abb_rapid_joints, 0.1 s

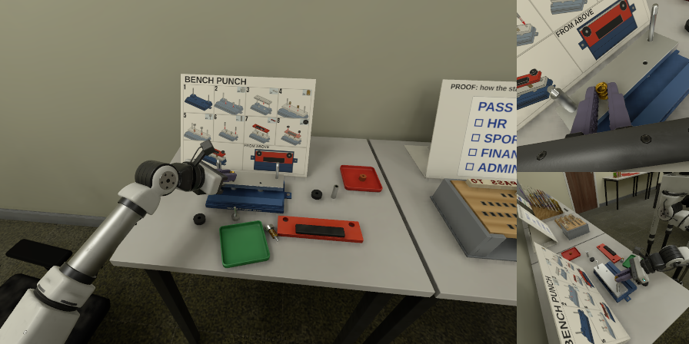R joints -90 73 80 117 87 50 16, 758 129 75, 69 -50 -53, -59 -81 0, 14. Torso joints 494. Base. Head 5 40. Camera 255 7 515, 76 6 -64, 8 -100 0
MoveAbsJ [-90.4,72.9,79.5,117.0,86.9,49.9,16.2], vmax, fine, tool0;
g_MoveTo 13.6;
Set_torso [494.2];
Set_base [0.0,0.0,0.0];
Set_head [4.6,40.0];

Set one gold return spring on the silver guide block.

MoveAbsJ [-90.4,72.9,79.7,116.8,86.9,50.0,16.3], vmax, fine, tool0;
g_MoveTo 7.8;
Set_base [0.0,0.2,0.0];
Set_head [4.5,40.0];
